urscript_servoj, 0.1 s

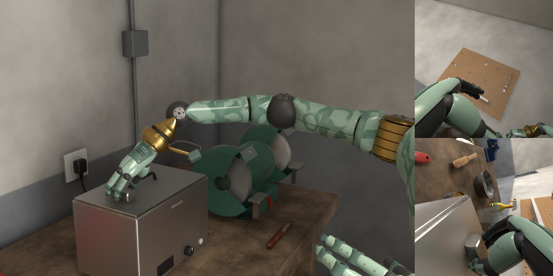R joints 101 56 71 48 -61 -43 -69, 549 -415 201, 33 -38 -87, 76 65 0, 24, tips 13 19 104, 18 56 105, 3 57 105. L joints 120 79 22 142 83 -48 -130, 317 83 309, 9 -99 5, -90 -11 -43, 81, tips 13 10 103, 18 -89 104, 3 -89 105. Torso joints 791. Camera 589 469 572, -23 -93 -28, -97 24 0
servoj([1.7644, 0.9710, 1.2313, 0.8291, -1.0562, -0.7486, -1.2035]) # right
rq_move(178) # right
set_thumb([0.013, 0.019, 0.104]) # right
set_index([0.018, 0.056, 0.105]) # right
set_middle([0.003, 0.057, 0.105]) # right
servoj([2.0874, 1.3706, 0.3753, 2.4818, 1.4479, -0.8456, -2.2709]) # left
rq_move(0) # left
set_thumb([0.013, 0.010, 0.103]) # left
set_index([0.018, -0.089, 0.104]) # left
set_middle([0.003, -0.089, 0.105]) # left
set_torso([0.791])

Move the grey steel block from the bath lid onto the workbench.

servoj([1.7680, 0.9723, 1.2292, 0.8322, -1.0587, -0.7499, -1.1999]) # right
rq_move(229) # right
set_thumb([0.015, 0.044, 0.096]) # right
set_index([0.017, 0.040, 0.101]) # right
set_middle([0.003, 0.048, 0.103]) # right
servoj([2.0872, 1.3700, 0.3758, 2.4824, 1.4490, -0.8459, -2.2720]) # left
